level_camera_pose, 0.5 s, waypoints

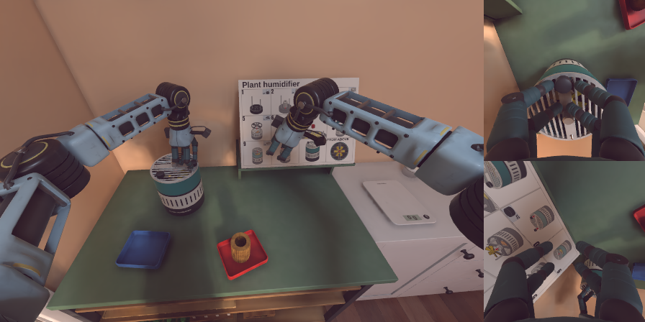R 109 339 483, -20 88 44, -39 34 -86, 32, tips 19 -24 131, 19 24 131, -19 24 131, -19 -24 131. L -185 407 505, 0 100 0, -8 0 -100, 28, tips 19 22 130, 19 -23 131, -19 -10 127, -19 11 127. Base. Head 16 39. Camera 1425, 0 63 78, 100 0 0
R527585371480588544461534414032t500500500i500500500m500500500r500500500 L454602376500600500492500400028t500500500i500500500m500500500r500500500 B500500500 E500500

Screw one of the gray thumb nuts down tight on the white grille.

Rm500499500 L456602372500600499590500457032t500502501i500499500m500487503r500513504
